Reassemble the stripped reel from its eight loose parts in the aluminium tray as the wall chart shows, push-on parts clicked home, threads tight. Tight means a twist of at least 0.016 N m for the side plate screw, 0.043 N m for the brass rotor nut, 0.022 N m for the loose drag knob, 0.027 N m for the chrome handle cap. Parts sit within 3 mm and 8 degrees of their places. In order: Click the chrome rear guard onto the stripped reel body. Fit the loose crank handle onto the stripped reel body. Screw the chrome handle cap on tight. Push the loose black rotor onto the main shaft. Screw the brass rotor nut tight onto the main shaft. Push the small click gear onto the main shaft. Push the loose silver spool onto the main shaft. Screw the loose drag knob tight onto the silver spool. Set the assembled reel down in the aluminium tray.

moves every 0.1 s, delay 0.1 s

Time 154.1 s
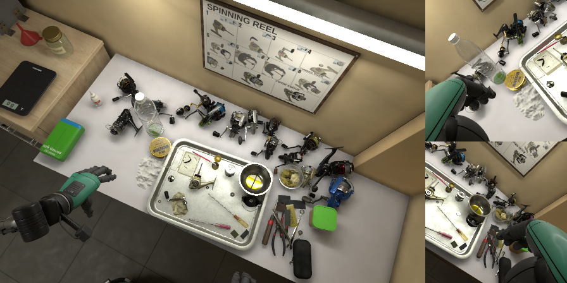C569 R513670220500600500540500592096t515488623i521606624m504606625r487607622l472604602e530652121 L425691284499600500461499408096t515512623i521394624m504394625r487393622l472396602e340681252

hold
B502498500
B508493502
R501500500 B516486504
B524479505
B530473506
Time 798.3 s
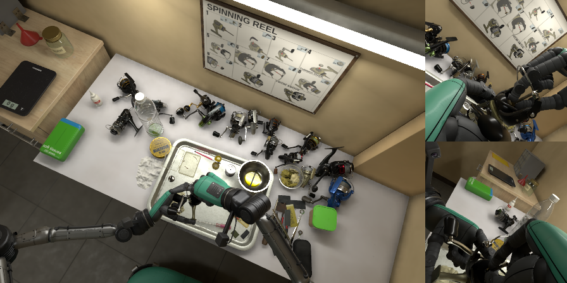C569 R495702286473596505427476564000t515539623i516556624m507544570r490540562l479540556e568677198 L489714279599506485485499401081t515502625i523406626m505405625r490457555l478458551e359691248

R499501499488543502500m500500497r500501498l500500498
R498501499488544502500r500501498l500500498 Lt502457496i500525499m500517499
R499502500488544502500m500501498
R498502500489543502500
R499502500489543501500e487487519
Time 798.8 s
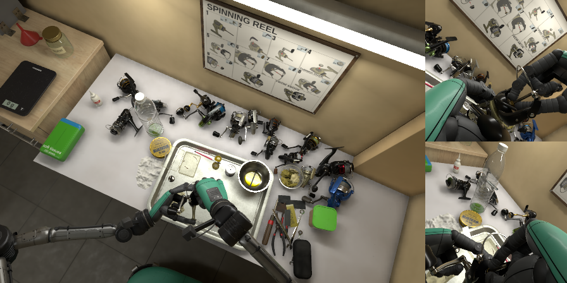C569 R495702285472596504489493599000t514539623i516556624m507544566r490541559l479540553e568670198 L489714278599505485485499401081t515502625i522406625m505405625r490457555l478458551e360691248

R499501500491536501500
R499501500495521500500
R500500500t501503500i500499500
R501498499t500501500i500499500
R501496499503490499500t500499500i500501500
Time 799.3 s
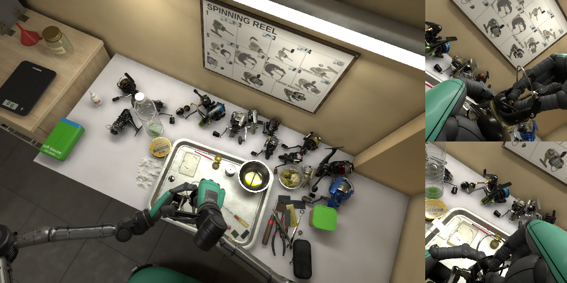C569 R495702285472596505529504596000t513538624i516556624m507545566r490541559l479540553e564667203 L490713278599505484484499401081t514502625i522406625m505405625r490457555l478458551e360691249

R500497499508470498500
R501499500512454498500i500501500e516510478
R502499500514450498500
R501499500515452499500
R500499500514453499500
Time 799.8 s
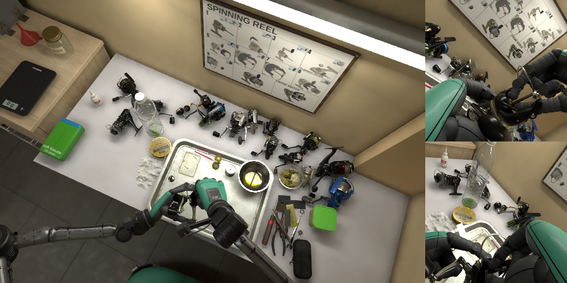C569 R495701285474596504469488594000t513537624i516557624m507545565r490541559l479540553e569672196 L490713278599505484484500401081t514502625i523406625m505405625r490457555l478458551e360691249

R500499501513453498500i500499500
R499500501511462499500e488525512
R498504500506479500500t501499500i500501500m500500501r500500501l500500501
R499506500i499503501m499499509r500499507l500499506
Rt502503500i500499500m499499508r500499506l500499505
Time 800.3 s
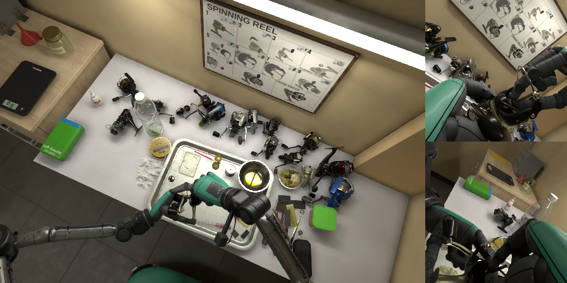C569 R495702285473596505423475558000t514536623i516557624m507545566r490541559l479540554e566680199 L490714279599506484484500401081t514502624i523406625m505405625r490457555l478458551e360691249

R499502499t502506499i500496499m500500502r500500501l500500501
Rm500500497l501501497
R499502500498510500500r500500497
R499502500493526501500m500500497r500500497l500501498 Lt505457497
R499502499490538502500m500500497l500501498
